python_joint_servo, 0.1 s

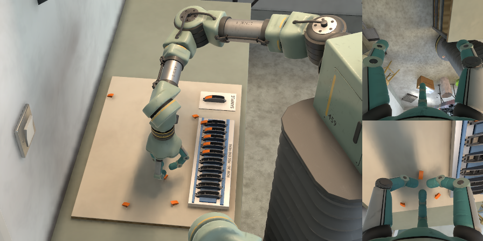R joints 73 49 -91 108 -134 97 97, 454 -249 873, -1 0 -100, -41 91 0, 19, tips 0 -18 133, 15 9 132, -15 8 133. L joints 107 47 -98 92 -117 116 -84, 523 293 1105, 0 0 -100, 0 -100 0, 142, tips 0 82 147, 71 -41 147, -71 -41 147. Torso joints 418. Base. Camera 722 750 2113, -21 -67 -71, -95 31 -1
right.servo_j([1.275, 0.854, -1.588, 1.884, -2.339, 1.688, 1.686])
right.gripper.move(0.019)
right.move_thumb(0.000, -0.018, 0.133)
right.move_index(0.015, 0.009, 0.132)
right.move_middle(-0.015, 0.008, 0.133)
left.servo_j([1.868, 0.827, -1.707, 1.609, -2.041, 2.017, -1.466])
left.gripper.move(0.142)
left.move_thumb(0.000, 0.082, 0.147)
left.move_index(0.071, -0.041, 0.147)
left.move_middle(-0.071, -0.041, 0.147)
torso.move(0.418)
base.move(0.000, 0.000, 0.000)

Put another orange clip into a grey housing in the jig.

right.servo_j([1.234, 0.836, -1.566, 1.848, -2.365, 1.670, 1.781])
right.move_thumb(0.000, -0.019, 0.133)
right.move_index(0.016, 0.009, 0.132)
left.servo_j([1.868, 0.827, -1.707, 1.611, -2.040, 2.018, -1.465])
